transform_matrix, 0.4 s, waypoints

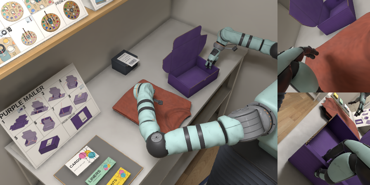R 523 -228 55, -1 -1 -100, 0 100 -1, 3, tips 12 31 104, 18 46 105, 1 47 104. L 517 255 98, 0 -1 -100, -60 80 -1, 81, tips 13 26 94, 18 -106 93, 4 -107 93. Base. Camera -156 894 1140, 53 -44 -72, -64 -76 0
right matrix: -1.000 0.001 -0.005 0.523 0.001 1.000 -0.007 -0.228 0.005 -0.007 -1.000 0.055; gripper: 0.003; thumb: 0.012 0.031 0.104; index: 0.018 0.046 0.105; middle: 0.001 0.047 0.104
left matrix: -0.800 -0.600 0.000 0.517 -0.600 0.800 -0.007 0.255 0.004 -0.005 -1.000 0.098; gripper: 0.081; thumb: 0.013 0.026 0.094; index: 0.018 -0.106 0.093; middle: 0.004 -0.107 0.093
base: 0.000 0.000 0.000

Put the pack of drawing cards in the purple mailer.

right matrix: -1.000 0.001 -0.005 0.523 0.001 1.000 -0.008 -0.227 0.005 -0.008 -1.000 0.055; gripper: 0.000; thumb: 0.017 0.066 0.082; index: 0.016 0.021 0.090; middle: 0.004 0.034 0.098
left matrix: -0.514 -0.858 0.000 0.512 -0.858 0.514 -0.004 0.400 0.004 -0.002 -1.000 0.087; thumb: 0.013 0.025 0.094; index: 0.018 -0.103 0.096; middle: 0.004 -0.105 0.095
